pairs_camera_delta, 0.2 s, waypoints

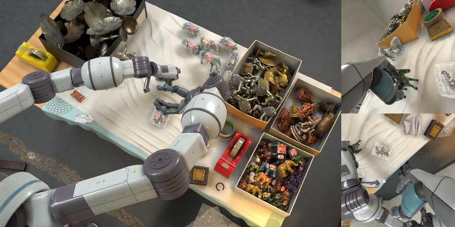R -42 -74 1488, -95 -28 16, -12 77 62, 48, tips 22 24 153, 30 92 155, 6 92 155. L -14 -176 1817, -1 15 99, -97 23 -4, 27, tips 21 -33 153, 30 -79 154, 6 -82 154. Camera 1680, -4 -39 -92

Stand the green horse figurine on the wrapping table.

R: position x=+0 y=+0 z=+0 grip=-1 thumb thumb_x=+0 thumb_y=+0 thumb_z=+0 index index_x=+0 index_y=+1 index_z=+0 middle middle_x=+0 middle_y=+0 middle_z=+0 | L: position x=+0 y=+0 z=+1 grip=-1 thumb thumb_x=+0 thumb_y=+0 thumb_z=+0 index index_x=+0 index_y=-1 index_z=+1 middle middle_x=+0 middle_y=-1 middle_z=+0
